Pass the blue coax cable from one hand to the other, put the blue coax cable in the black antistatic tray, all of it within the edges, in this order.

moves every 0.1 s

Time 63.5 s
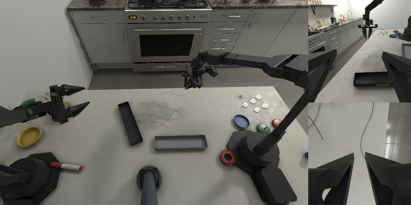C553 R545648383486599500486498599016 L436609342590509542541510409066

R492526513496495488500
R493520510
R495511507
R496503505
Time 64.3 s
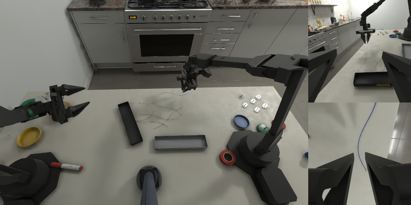C553 R544656385495600496483503598016 L436609342590509542541510409066

R499505497505498499500
R500510495504498498500
R500511496
R499510498
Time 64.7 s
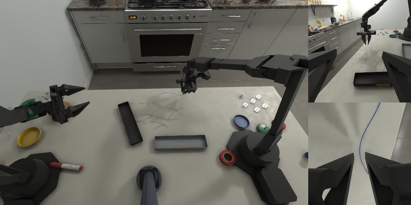C553 R544659384497600499481500598016 L436609342590509542541510409066

R500508499
R500505499
hold
hold
hold
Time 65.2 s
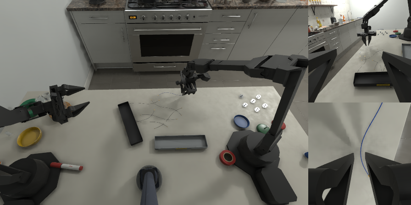C553 R544661384497600499481500598016 L436609342590509542541510409066

R499501500
R499503500
R499505500
R499506500
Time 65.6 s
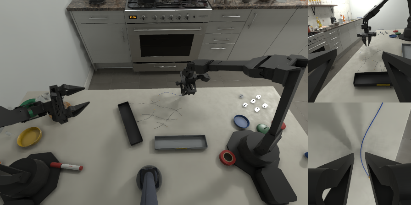C553 R544662384497600499481500598016 L436609342590509542541510409066

R499506500
R499506500501500500500
R499507500
R499507500
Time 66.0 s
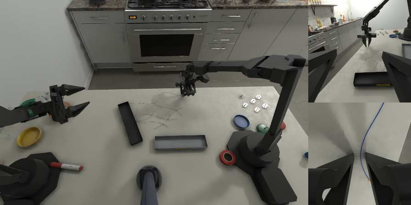C553 R544664384497600500481500598016 L436609342590509542541510409066

R499507500
R498492503502500501497
hold
hold
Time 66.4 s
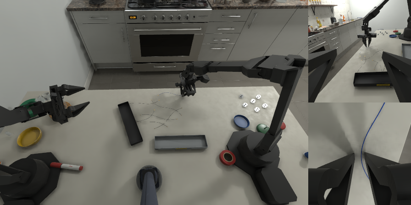C553 R544664384497600500481500598014 L436609342590509542541510409066

R498492504502500502500
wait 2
R498497504
R498502504
R499503504
R499503503502500502485
hold
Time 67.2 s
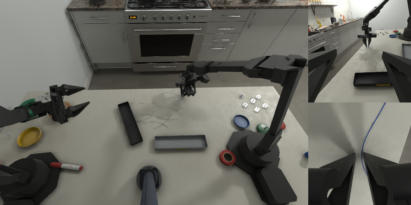C553 R544664383497600500481500598007 L436609342590508542541510409066

hold
hold
R499501506
R498489506
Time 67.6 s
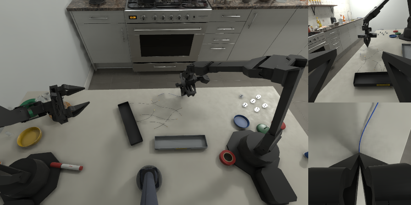C553 R544664383496600500481500598000 L436609342590508542541510409066

R498473506
R497452506
R497434507
R496436508
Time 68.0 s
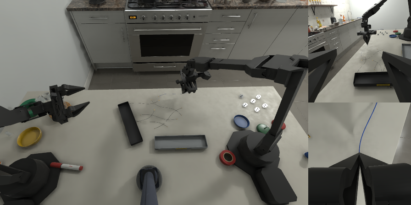C553 R544656383498600497481502598000 L436609342590508542541510409066

R496450508
hold
hold
hold
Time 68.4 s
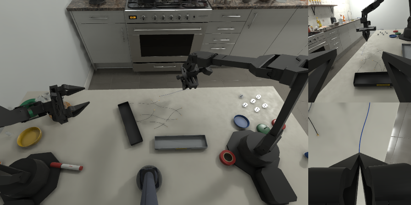C553 R544651384498600498481502598000 L436609342590508542541510409066

hold
R498480505
hold
R497478505504500503500 L501495500504501501500
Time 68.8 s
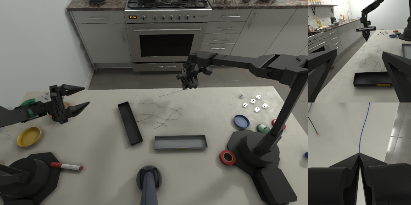C553 R544651384498600498481502598000 L436609342590508542541510409066

R492471503503497505500 L505495496519506510500
R486461499501492507500 L510495492537512521496
R474451491499487510500 L515493490552518528500
R464446483497484512500 L516492489559521531497
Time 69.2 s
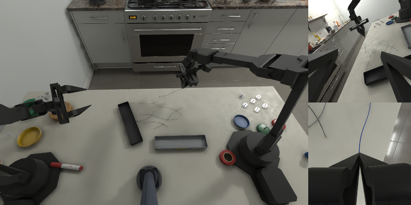C553 R540645382495600494472505596000 L438609339593514534523550417059

R456448476496482513500 L517492488561523531500
R452452471496480514500 L516492488561524530500
R449457469495480514500 L517492488562525529500
R448463467495479514500 L517490488563526528496
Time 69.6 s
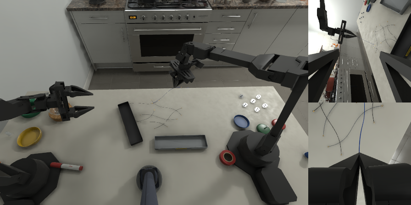C553 R526635373485598485452506588000 L443610336594527522481592465055

R447469465494479514500 L516490488563528527500
R447477464493479512500 L515490488562530526500
R447481463492479512500 L515490489562531526500
R448484464492479512500 L516490489561533525495
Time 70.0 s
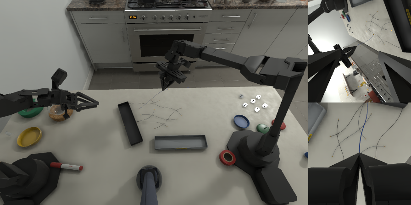C553 R511629363478594473433506574000 L448611332589543514455581537051

R447486464492479512500 L517490490561534524500
R446487465492479512500 L517489490560536523500
R447488465492480511500 L517490490559537523500
R449490465492480511500 L517490491558539523496
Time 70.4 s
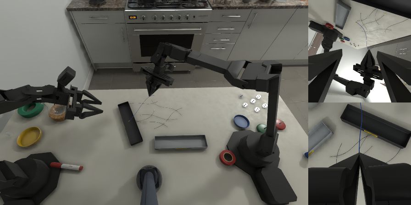C553 R495627353475588460418504557000 L452611328581557512467528590046

R454491468493482510500 L517492491557540524500
R460492472494484509500 L517493492556541524500
R468492478495487508500 L518496493554542524500
R475492484497490507500 L519497494553544525495
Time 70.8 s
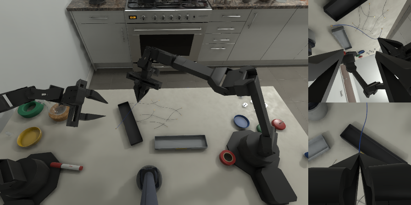C553 R483627345476583450410500543000 L457611325570569515512467594042

R484492489498494505500 L519499494551545526500
L519500495550546526500
R495492497 L519501496549547527500
L519501498548547528496
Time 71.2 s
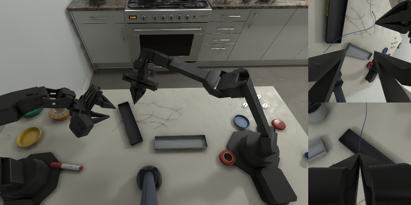C553 R480627343476582448408499540000 L462612323558578523564438546037

L519503499546548529500
L518504500545548530500
L516506502543549531500
L515508504541547531495
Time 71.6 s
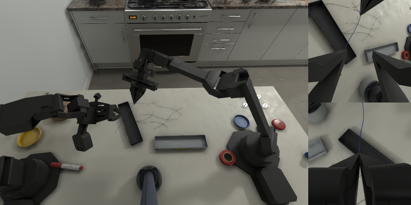C553 R480627343476582448408499540000 L466616323547581534588459476033

L514509506534540527500
L513509506525530520500
L511505505515518512500
hold
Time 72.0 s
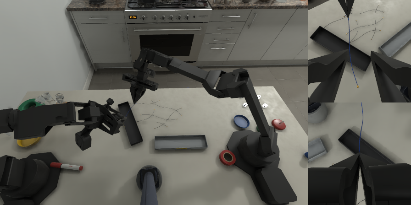C553 R480627343476582448408499540000 L469620324541581542581490442032

hold
hold
hold
hold
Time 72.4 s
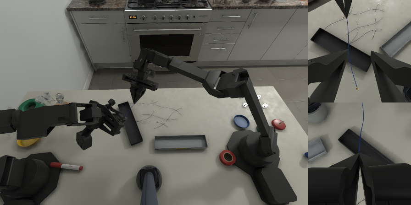C553 R480627343476582448408499540000 L469620324540581542580491441032

hold
hold
hold
hold
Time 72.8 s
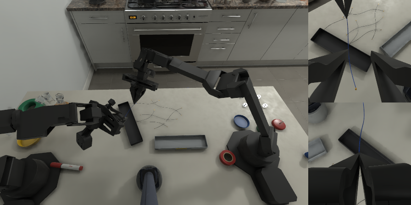C553 R480627343476582448408499540000 L469620324540581542580491441032

hold
hold
hold
L506490508501504499500
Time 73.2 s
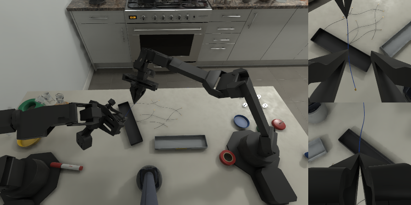C553 R480627343476582448408499540000 L469620324540581542580491440032

L508486514500508499500
L510483522499511499500
L512482526497512498496
L515484527497512498500
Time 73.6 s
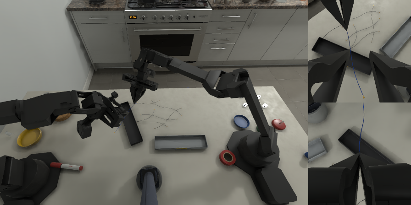C553 R480627343476582448408499540000 L472617330544583535571492430028

L516487526497510498500
L514492521
L512497517
L509498511
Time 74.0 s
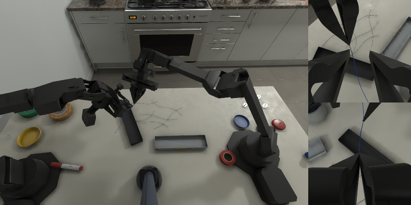C553 R480627343476582448408499540000 L475617336546584530566490426028

L506497507501500498497
L504494504501500498500
hold
L503493503
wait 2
L498500499502496499500
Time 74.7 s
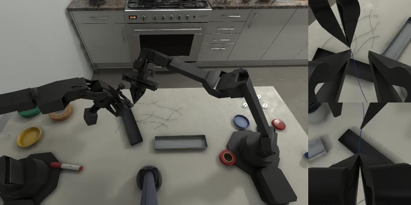C553 R480627343476582448408499540000 L476617336546584530566490426025

L493507495502490500500
L488517490503485502500
L486522486504483503500
L486522486504484503500
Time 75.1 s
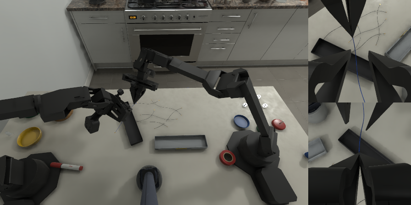C553 R480627343476582448408499540000 L473624335538585537577492437025

L488521488504487502500
L493518493503492501500
L497516498
L500511500502499500500
